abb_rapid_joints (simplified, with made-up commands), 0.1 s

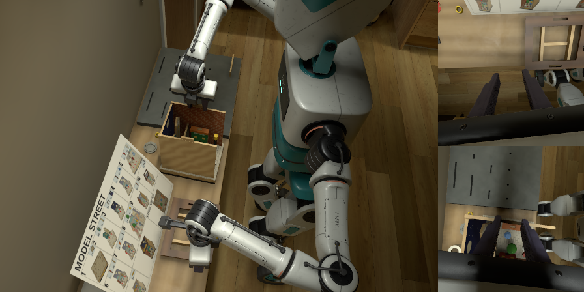R joints 127 0 -119 90 128 -87 172, 393 -51 213, -6 -34 -94, -98 18 0, 39. L joints 102 88 -95 113 93 -96 25, 359 440 158, 0 0 -100, 0 -100 0, 45. Torso joints 358. Base. Camera 360 806 1207, -3 -57 -82, -100 -3 6
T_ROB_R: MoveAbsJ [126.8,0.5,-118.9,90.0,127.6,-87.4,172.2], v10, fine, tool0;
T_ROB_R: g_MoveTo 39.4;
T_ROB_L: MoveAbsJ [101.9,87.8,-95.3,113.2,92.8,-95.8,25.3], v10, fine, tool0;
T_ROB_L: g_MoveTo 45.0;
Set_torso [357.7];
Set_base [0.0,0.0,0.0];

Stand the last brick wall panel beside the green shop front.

T_ROB_R: MoveAbsJ [126.8,0.5,-118.9,90.1,127.6,-87.4,172.3], v10, fine, tool0;
T_ROB_R: g_MoveTo 54.4;
